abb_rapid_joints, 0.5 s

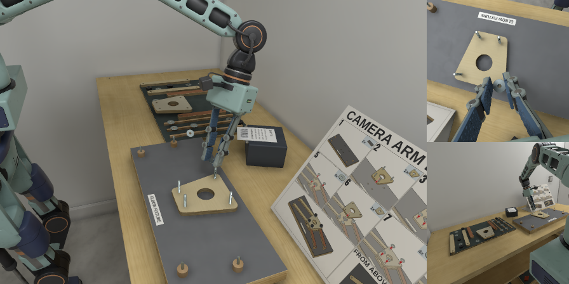R joints 26 61 1 55 -17 77 -49, 540 -330 116, -30 -15 -94, -49 87 1, 23. Torso joints 440. Base. Camera 302 -897 541, 33 78 -53, 93 -36 5
MoveAbsJ [26.1,60.6,0.8,55.2,-16.8,77.0,-49.2], vmax, fine, tool0;
g_MoveTo 23.1;
Set_torso [440.1];
Set_base [0.0,0.0,0.0];

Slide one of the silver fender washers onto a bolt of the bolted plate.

MoveAbsJ [26.2,61.5,0.5,54.7,-17.1,76.3,-49.3], vmax, fine, tool0;
g_MoveTo 19.9;
Set_base [-0.1,0.1,0.0];
